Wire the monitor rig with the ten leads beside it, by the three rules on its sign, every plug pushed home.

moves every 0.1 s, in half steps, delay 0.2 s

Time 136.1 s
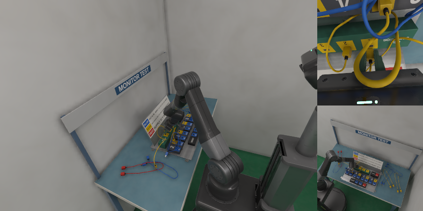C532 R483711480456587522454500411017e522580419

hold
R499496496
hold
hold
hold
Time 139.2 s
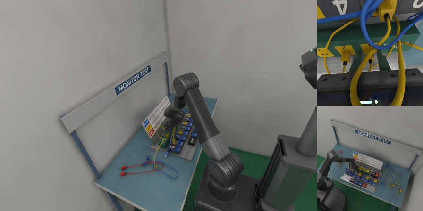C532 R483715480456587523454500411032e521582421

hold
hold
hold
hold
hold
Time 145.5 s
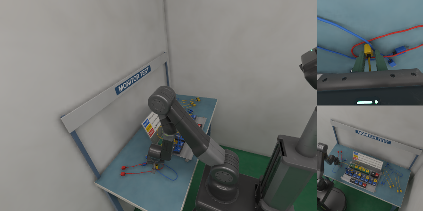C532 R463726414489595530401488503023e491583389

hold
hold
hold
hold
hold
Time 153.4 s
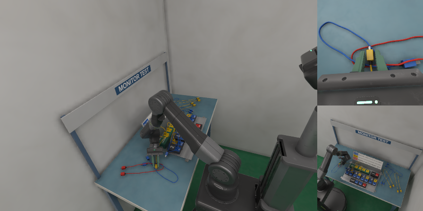C532 R463729413497578437400501505023e487599414

hold
R502498499
hold
hold
hold
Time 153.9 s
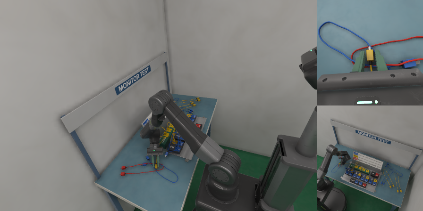C532 R463729413497578438400500505023e488599414

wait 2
R502488499
R502472499
R502448499
R500428497
R500416497
R500414497
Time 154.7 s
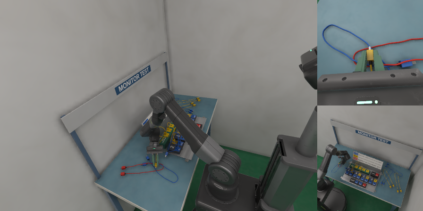C532 R463723413497578438400500505015e490595412

R502416499499500498500
R502422499
R502440499
R502462499
R500482497
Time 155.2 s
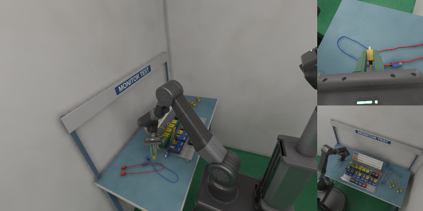C532 R463702413497578438400501506015e500582403

hold
R502498499
hold
R503496500
R507484507
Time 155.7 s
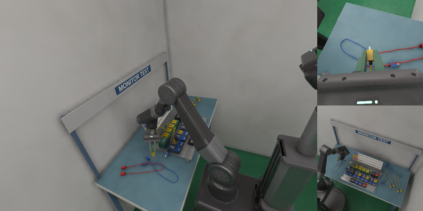C532 R463696413497578437400501505015e503580401

R515472518505502497500
R535470544517508483500
R552476566530514469500
R564486584538518461500
R571492594543518460500
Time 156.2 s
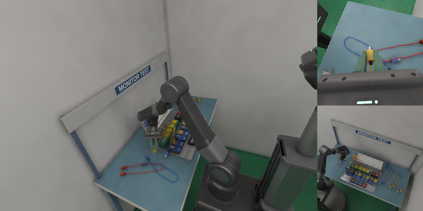C532 R465693416498580440400503507015e506577400

R576500601547516462500
R579504606550516463500
R581506609550514467500
R581508609550512470500
R580510610550508474500
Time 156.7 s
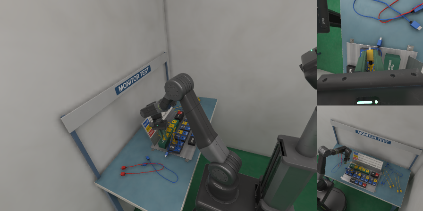C532 R485691443523594474410531531015e511575400

R578512611550506477500
R577512610551502482500
R574514609550500487500
R571516609547496491500
R567520609545492495500
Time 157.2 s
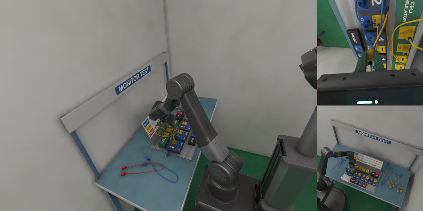C532 R505693473543589513420531552015e512577407

R560522602542488500500
R552524595535484505500
R541530586529480509500
R532538580522480514500
R523556567512484514500
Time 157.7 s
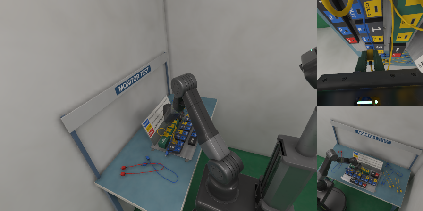C532 R522699501543577547417512555015e519583420

R514568554506488508500
R504566534
R498552514
R498530501
R500514497
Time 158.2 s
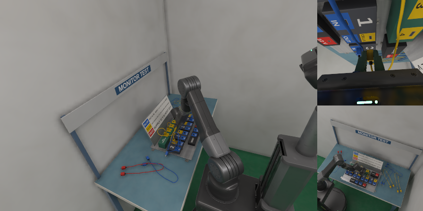C532 R527713517530574560411500545015e527593436

R500504497
hold
hold
hold
hold
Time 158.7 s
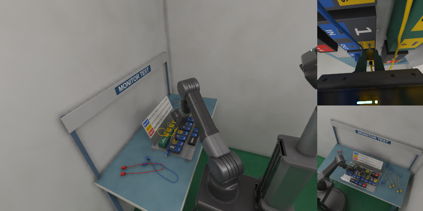C532 R527718518530574560411500545015e526597439

hold
R500496497
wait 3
R500500497
R501504494
R501508494
R500512497
R499514498
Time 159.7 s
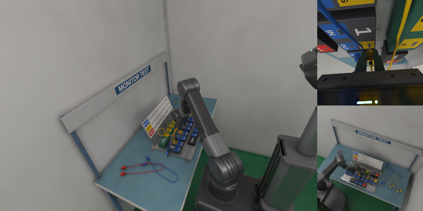C532 R526718518530574560411500545015e526597439

R500514497
hold
hold
R500506497
hold
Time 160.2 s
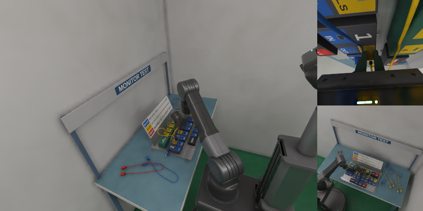C532 R526720518530573561411500545015e526599441

R500508497
R500512497
R500518497
R500524497
R500522497
R500522497
hold
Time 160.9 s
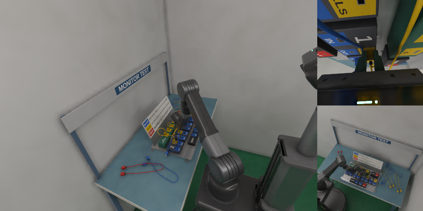C532 R526722518531573561411500545015e526600441

hold
R500514497
R500508497
R500502497
R500498497497500502517
hold
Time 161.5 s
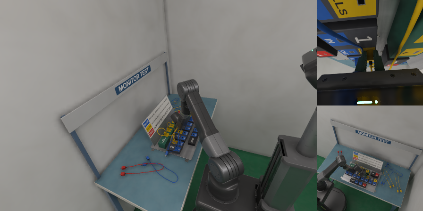C532 R526722518531573561411500545015e526600441

R500498497
hold
hold
hold
hold
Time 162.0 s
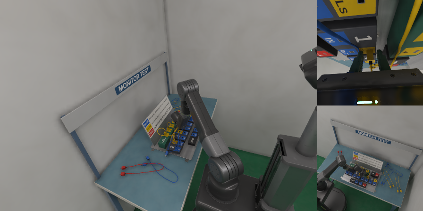C532 R526721518530574560411500545032e526599441

hold
R499490491501500502503
R495478482
R487452465
R484432453497504500500
R487430453493510497500
R492444457489516495500
R493456459484518494500
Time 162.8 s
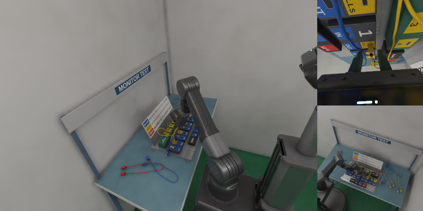C532 R524715513530574560411500545035e525591433

R489464454478520496500
R484468445473520500500
R478472437468520503500
R468476423461518510500
R456482409455516517500
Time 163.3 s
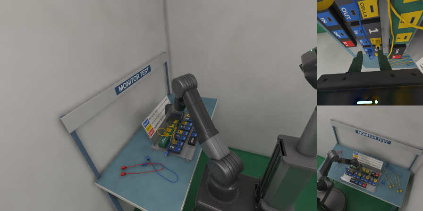C532 R521701500540582541419511558035e519583421

R442488394451512525500
R431494385449508531500
R426502381450502540500
R423512383453500545500
R424524385458498549500
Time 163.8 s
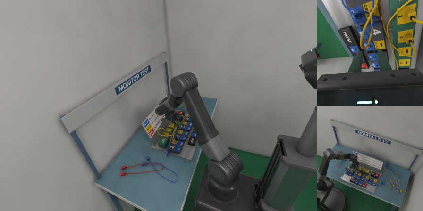C532 R508697475527596501423521561035e517578412

R424534392462496551500
R434550407470494548500
R447564425478496542500
R467564453487498526500
R486554476
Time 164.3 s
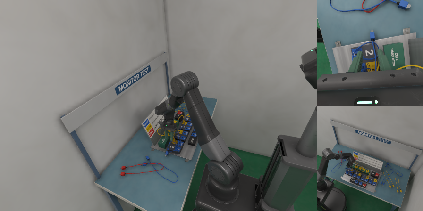C532 R489705447487594467415507552035e517577411

R496536491
R499520496
hold
hold
hold
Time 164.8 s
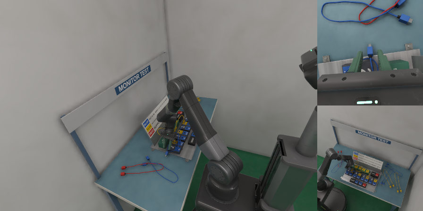C532 R484717441477589462414500551035e513584418

R500500497500500500488
hold
hold
hold
R500504497
R498516494
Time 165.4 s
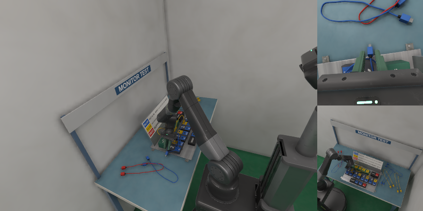C532 R484717441477589461414500551023e512584418

R498530490
R495540486
R496536488
R497524492502502499500
R502512496
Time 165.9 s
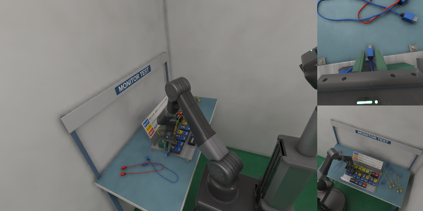C532 R483722439477589461414500551023e510588421

R500504497
hold
R500500497500500500477
hold
R502498499
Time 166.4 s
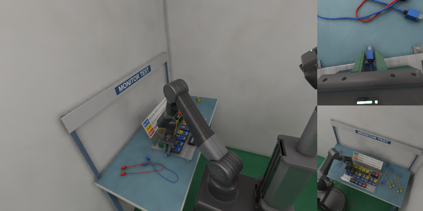C532 R482727438477590462415500552023e508590422

hold
hold
hold
R500486497
R500472497
R500448497
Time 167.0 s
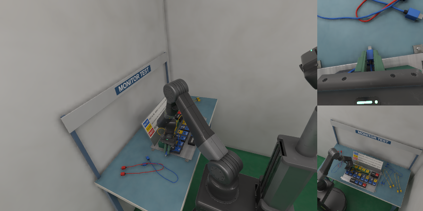C532 R482727438477590462415500552015e508590422

R502430499
R502416499
R500414497
R500414497
R500422497
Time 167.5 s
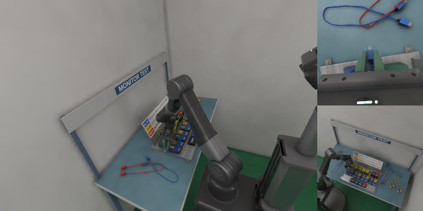C532 R483713438477590462415500552015e514581414

R500440497
R500462497
R500482497
hold
hold
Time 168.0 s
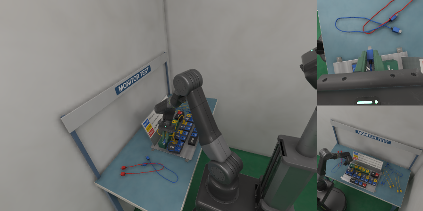C532 R483695438477590462415500552015e521572404

hold
R502498499
R503486498
R507468500
R530452508509498496500
R569446525524498488500
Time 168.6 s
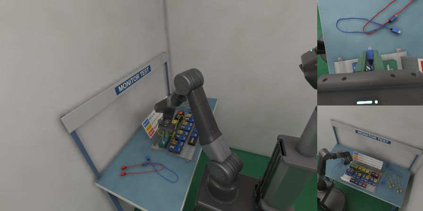C532 R483693438477590462415500552015e522571403

R602458544535498480500
R613482563540496477500
R610502579542496476500
R603514594540496477500
R594518603538498478500
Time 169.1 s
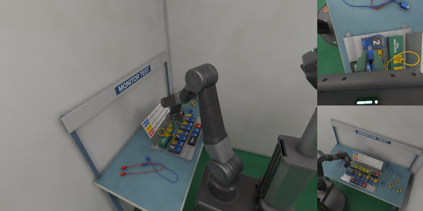C532 R504684450491599486413499550015e532564393

R586522608538498478500
R578524614537498479500
R572526616535496480500
R563530617535496480500
R553534614535498480500
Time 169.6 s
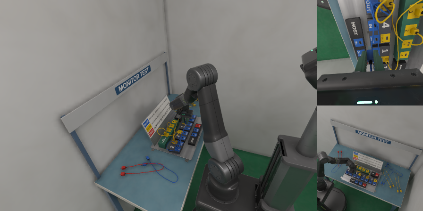C532 R525688475508599515412499548015e535567401

R539540604533498484500
R524546590525498487500
R510560574519498492500
R496578557
R491580536
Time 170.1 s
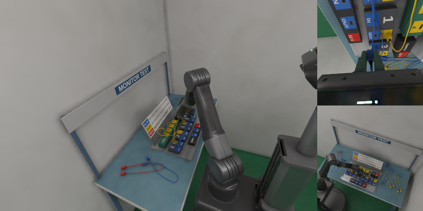C532 R538699505522588542411500546015e534577420

R493564517
R495538503
R499520498
R500508497
hold
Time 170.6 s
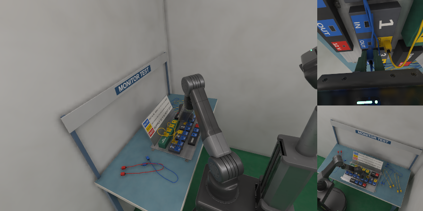C532 R536715512523586545411500546015e532590434

hold
hold
R500502497
R500504497
R500508497
R500510497
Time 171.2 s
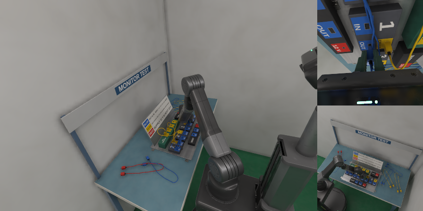C532 R537717512523586545411500546015e532591435

R500512497
R499512498
R500510497
hold
hold
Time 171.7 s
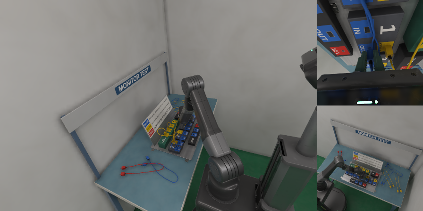C532 R537719512523586545411500546015e532592437

hold
R500510497
R500518497
R500524497
R500530497
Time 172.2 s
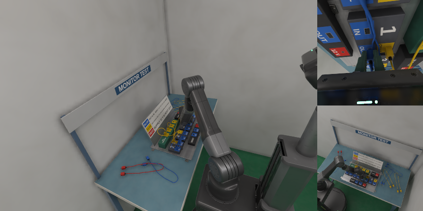C532 R537720512523586546411499546015e532593437

R500530497
hold
hold
R502530499
R502534499
hold
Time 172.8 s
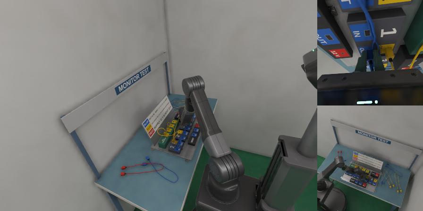C532 R537721512523585547411499546015e532594439

hold
R502538499
R502542499
hold
hold
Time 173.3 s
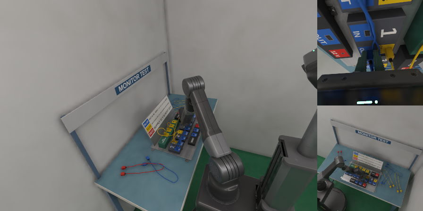C532 R537721512523585548411499546015e533594439

hold
R502526499
R500518497
R500508497
R500502497
